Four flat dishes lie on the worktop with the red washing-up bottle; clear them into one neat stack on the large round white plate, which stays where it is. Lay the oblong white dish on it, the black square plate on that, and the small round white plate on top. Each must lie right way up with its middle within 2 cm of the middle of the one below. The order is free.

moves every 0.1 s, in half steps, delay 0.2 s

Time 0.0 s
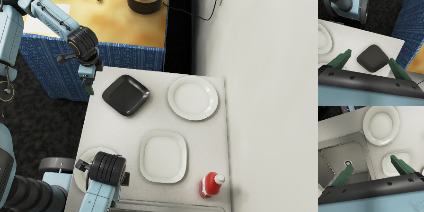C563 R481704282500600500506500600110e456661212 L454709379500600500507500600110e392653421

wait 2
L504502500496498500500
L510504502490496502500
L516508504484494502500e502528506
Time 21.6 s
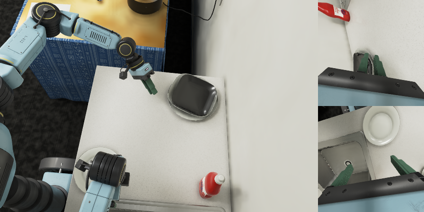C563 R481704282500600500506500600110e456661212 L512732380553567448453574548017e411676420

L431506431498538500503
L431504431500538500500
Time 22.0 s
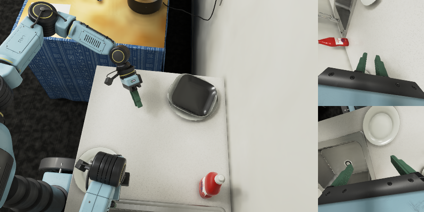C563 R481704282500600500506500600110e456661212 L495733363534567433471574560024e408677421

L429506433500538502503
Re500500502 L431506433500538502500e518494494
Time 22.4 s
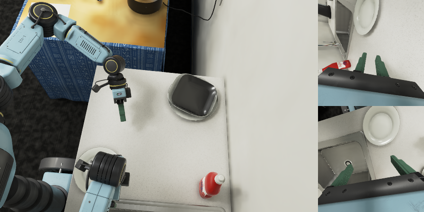C563 R481704282500600500506500600110e456661212 L480735347513567427489574566027e409677421

L439524443500522500500
L455526455500512500500
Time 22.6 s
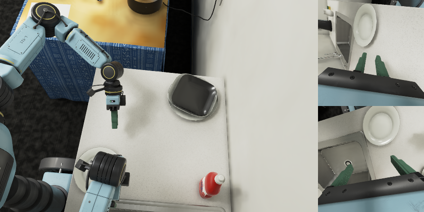C563 R481704282500600500506500600110e456661212 L474735342505567426496574567027e411677420

L472524472
L486514486
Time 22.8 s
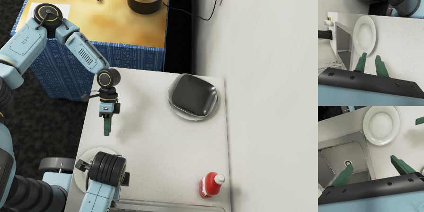C563 R481704282500600500506500600110e456661212 L466738333497567426504574567027e413677419

hold
hold
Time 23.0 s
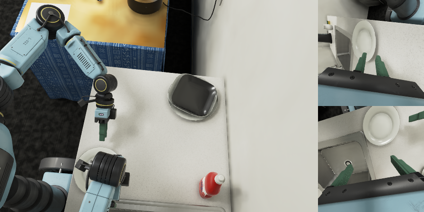C563 R481704282500600500506500600110e456661212 L463741330495567426505574567027e414678419

hold
hold
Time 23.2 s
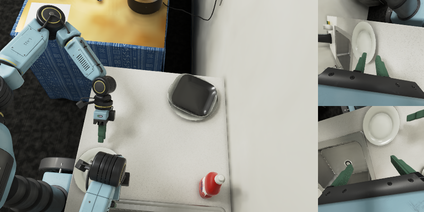C563 R481704282500600500506500600110e456661212 L462741329495567426505574567027e414678419

L500508492
L500516484
L500526474
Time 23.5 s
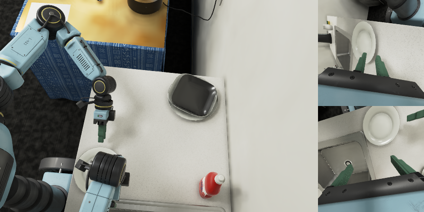C563 R481704282500600500506500600110e456661212 L462741329495567426505574567027e414678419

L498530466
L498526466
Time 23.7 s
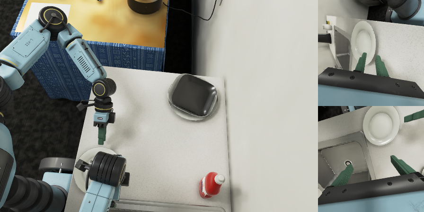C563 R481704282500600500506500600110e456661212 L462743327495567426505574567027e416679418

L498520472
L500512480e520500490
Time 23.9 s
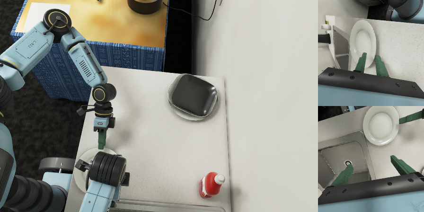C563 R481704282500600500506500600110e456661212 L462747323495567426505574567027e419680417

L500504486e516494492
L500500492
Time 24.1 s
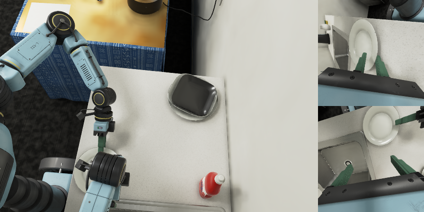C563 R481704282500600500506500600110e456661212 L462749320495567426505574567027e422681415

hold
hold
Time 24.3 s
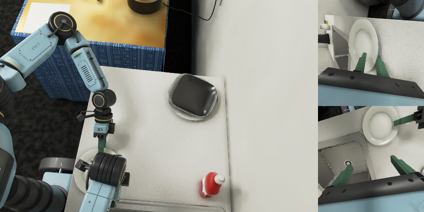C563 R481704282500600500506500600110e456661212 L462749319495567426505574567027e424680414

L500500500500500500473
hold
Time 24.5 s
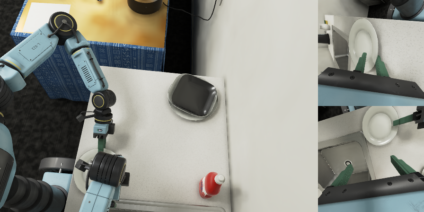C563 R481704282500600500506500600110e456661212 L462749319495567426505574567027e424680414

hold
hold
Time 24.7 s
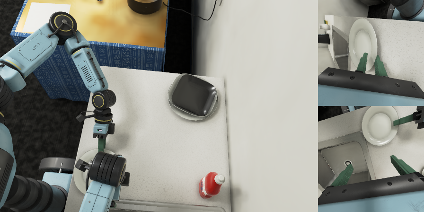C563 R481704282500600500506500600110e456661212 L462749319495567426505574567015e424680414

hold
hold
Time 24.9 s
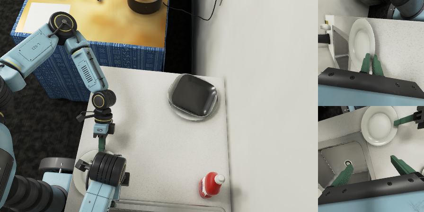C563 R481704282500600500506500600110e456661212 L462749319495567426505574567009e424680414

L500496502498500500500
L500490502494500500500
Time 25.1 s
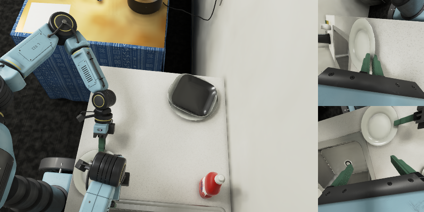C563 R481704282500600500506500600110e456661212 L462749319495567425505575566008e424680414

L500480502486500502500
L500470502480500502500
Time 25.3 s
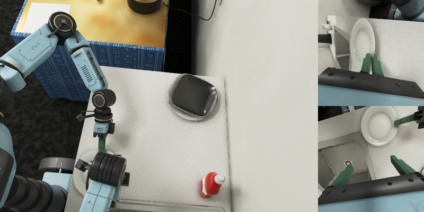C563 R481704282500600500506500600110e456661212 L462748319495566425505576565008e423681414

L500462502476500502500
L500458502472500502500
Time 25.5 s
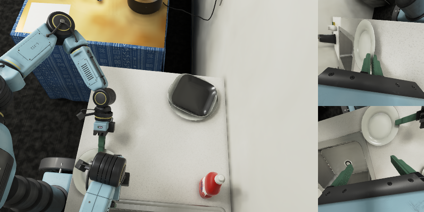C563 R481704282500600500506500600110e456661212 L462746319495559420504580559006e422681415

L502458504472500502500
L502462504474500502500
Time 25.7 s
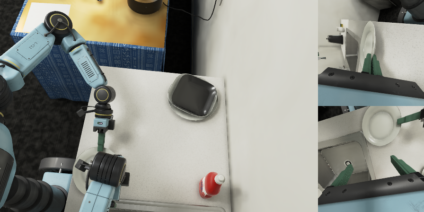C563 R481704282500600500506500600110e456661212 L462742319494554416504584553004e419682416

L500472502482500502500
L500482500488500500500
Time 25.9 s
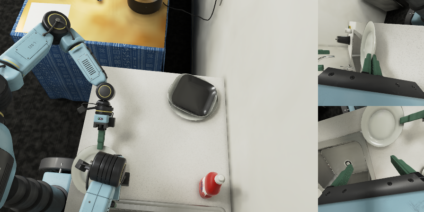C563 R481704282500600500506500600110e456661212 L462738319494544411503590544003e417683417

L500490500
L500496500496500502500
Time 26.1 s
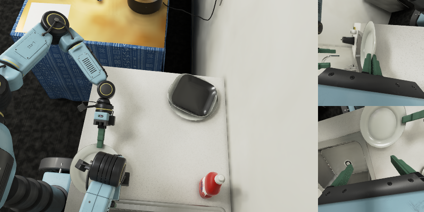C563 R481704282500600500506500600110e456661212 L462735320494537407503593537003e416684418

hold
L500500498498500500500
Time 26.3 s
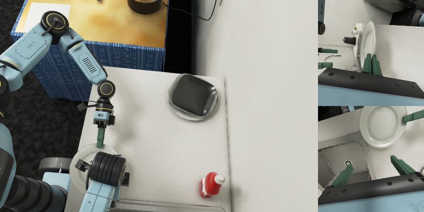C563 R481704282500600500506500600110e456661212 L462734320494536407503593536003e415684418

hold
L500498502
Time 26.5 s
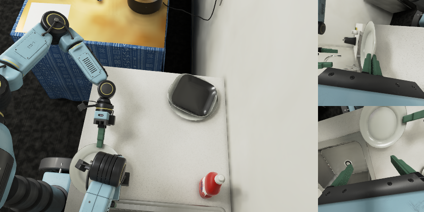C563 R481704282500600500506500600110e456661212 L462734320494535407502594535003e415684418

L508496512498496500500
L522494524498490500500
L539490543498482500500
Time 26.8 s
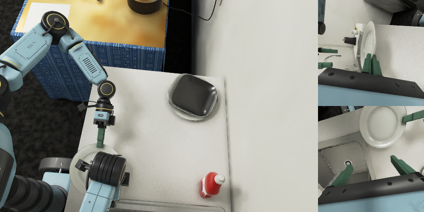C563 R481704282500600500506500600110e456661212 L462734319494535407503594535003e415684418

L553488561498474500500
L567488575498468500500
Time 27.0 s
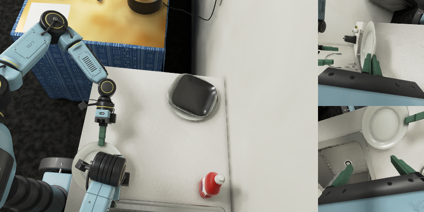C563 R481704282500600500506500600110e456661212 L463734321496535407502594535003e414683418

L573490581498466500500
L579492583498466500500
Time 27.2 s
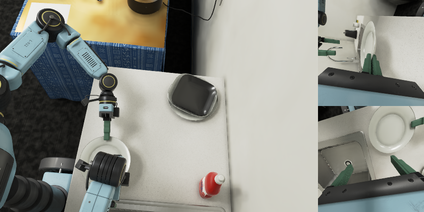C563 R481704282500600500506500600110e456661212 L470732329506535407498594535003e410682420

L581494585498464500500
L581496583498464500500
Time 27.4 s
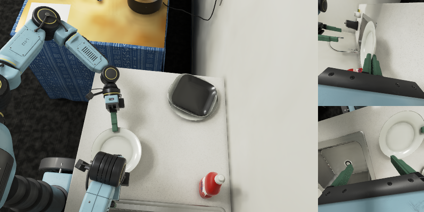C563 R481704282500600500506500600110e456661212 L477731338518535408494594534003e407681421

L581498581498464500500
L585496581498462500500
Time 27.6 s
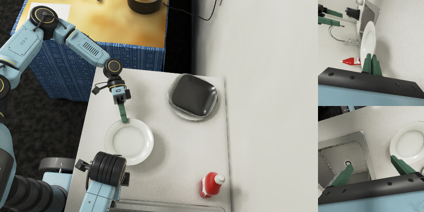C563 R481704282500600500506500600110e456661212 L484731345527535410490594533003e406682421

L585496579498462500500
L585496577498462498500
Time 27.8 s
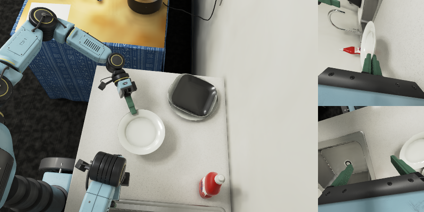C563 R481704282500600500506500600110e456661212 L493731354539535415485594532003e405684421

L587498575500462498500e518532490
L587500573500464500500e520540486
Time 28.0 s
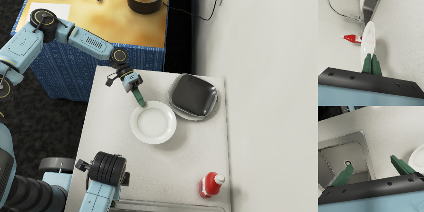C563 R481704282500600500506500600110e456661212 L502731363551535421481594529003e406685421

L589502575498464500500e526540482
L589500573498462498500e534542478
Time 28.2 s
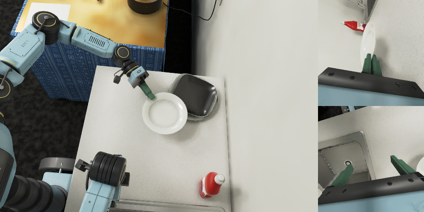C563 R481704282500600500506500600110e456661212 L513731374564535432476594525003e407688420

L587504567500464500500e540534475
L575510557502470504500
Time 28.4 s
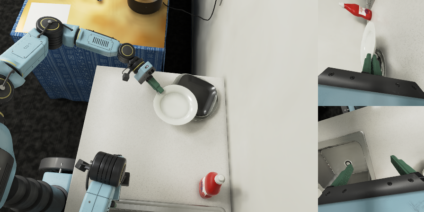C563 R481704282500600500506500600110e456661212 L523731382573535441472594522003e410693418

L559516543504476506500
L536522522506486508500
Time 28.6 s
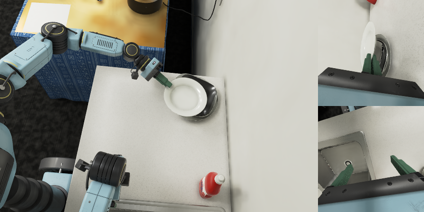C563 R481704282500600500506500600110e456661212 L532732390580536451469593518003e415696415

L518524508504494508500
L506516500502498504500
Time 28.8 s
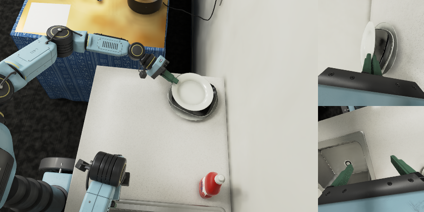C563 R481704282500600500506500600110e456661212 L538734395583539460465592516003e419697413

L502508498504500500511
hold
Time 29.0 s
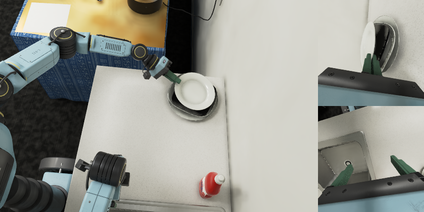C563 R481704282500600500506500600110e456661212 L540737397582543463461590517003e422697412

L500498498
L498500500498500500500
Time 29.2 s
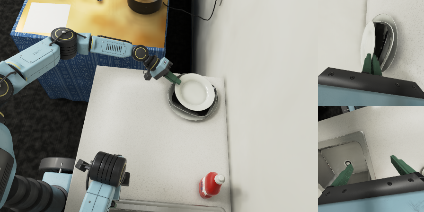C563 R481704282500600500506500600110e456661212 L541739397582544464460590518004e423697411

hold
L500500500
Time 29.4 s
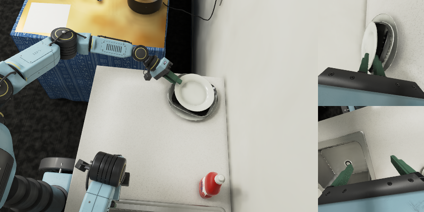C563 R481704282500600500506500600110e456661212 L541738397582544464460590519014e423697411

hold
hold
